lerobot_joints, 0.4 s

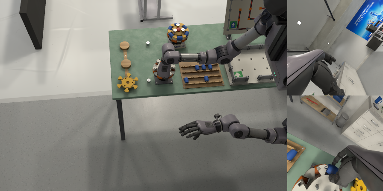R joints 26 2 69 14 -89 -81, 536 -280 923, 0 -41 -91, 18 90 -40, 13, tips 15 28 124, 22 66 126, 5 45 63, -12 43 56, -28 40 51. L joints -18 8 125 158 25 -167, 484 216 1095, 72 25 -65, -69 13 -71, 96, tips 15 12 123, 26 -105 124, 5 -106 125, -16 -106 122, -40 -102 103. Torso joints 632. Base. Camera 781 836 2556, -5 -51 -86, -100 8 1
{"right_j1.pos": 26.5, "right_j2.pos": 1.6, "right_j3.pos": 68.7, "right_j4.pos": 14.1, "right_j5.pos": -88.9, "right_j6.pos": -81.2, "right_grip.pos": 13, "right_thumb_x.pos": 15.2, "right_thumb_y.pos": 27.7, "right_thumb_z.pos": 124.3, "right_index_x.pos": 22.2, "right_index_y.pos": 66.5, "right_index_z.pos": 125.6, "right_middle_x.pos": 5.0, "right_middle_y.pos": 44.7, "right_middle_z.pos": 63.0, "right_ring_x.pos": -11.8, "right_ring_y.pos": 43.1, "right_ring_z.pos": 56.0, "right_little_x.pos": -27.7, "right_little_y.pos": 40.1, "right_little_z.pos": 51.2, "left_j1.pos": -18.1, "left_j2.pos": 8.1, "left_j3.pos": 125.2, "left_j4.pos": 158.5, "left_j5.pos": 24.9, "left_j6.pos": -167.1, "left_grip.pos": 100, "left_thumb_x.pos": 15.0, "left_thumb_y.pos": 12.0, "left_thumb_z.pos": 123.1, "left_index_x.pos": 25.9, "left_index_y.pos": -105.4, "left_index_z.pos": 124.4, "left_middle_x.pos": 5.0, "left_middle_y.pos": -106.2, "left_middle_z.pos": 125.3, "left_ring_x.pos": -16.1, "left_ring_y.pos": -106.3, "left_ring_z.pos": 121.7, "left_little_x.pos": -39.7, "left_little_y.pos": -102.0, "left_little_z.pos": 103.2, "t1.pos": 631.8, "forward.pos": 0.0, "left.pos": 0.0, "turn_left.pos": 0.0}

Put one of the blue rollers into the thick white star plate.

{"right_j1.pos": 26.4, "right_j2.pos": 1.6, "right_j3.pos": 68.8, "right_j4.pos": 14.1, "right_j5.pos": -88.9, "right_j6.pos": -81.2, "right_grip.pos": 17, "right_thumb_x.pos": 15.0, "right_thumb_y.pos": 24.5, "right_thumb_z.pos": 124.3, "right_index_x.pos": 22.3, "right_index_y.pos": 69.5, "right_index_z.pos": 125.5, "right_middle_x.pos": 5.0, "right_middle_y.pos": 44.8, "right_middle_z.pos": 62.9, "right_ring_x.pos": -11.7, "right_ring_y.pos": 43.2, "right_ring_z.pos": 56.0, "right_little_x.pos": -27.6, "right_little_y.pos": 40.2, "right_little_z.pos": 51.2, "left_j1.pos": -18.1, "left_j2.pos": 8.1, "left_j3.pos": 125.2, "left_j4.pos": 158.5, "left_j5.pos": 25.0, "left_j6.pos": -167.0, "left_grip.pos": 100, "left_thumb_x.pos": 15.0, "left_thumb_y.pos": 12.0, "left_thumb_z.pos": 123.1, "left_index_x.pos": 25.9, "left_index_y.pos": -105.4, "left_index_z.pos": 124.4, "left_middle_x.pos": 5.0, "left_middle_y.pos": -106.2, "left_middle_z.pos": 125.3, "left_ring_x.pos": -16.1, "left_ring_y.pos": -106.3, "left_ring_z.pos": 121.7, "left_little_x.pos": -39.7, "left_little_y.pos": -102.0, "left_little_z.pos": 103.2, "t1.pos": 631.8, "forward.pos": 0.1, "left.pos": -0.1, "turn_left.pos": 0.0}
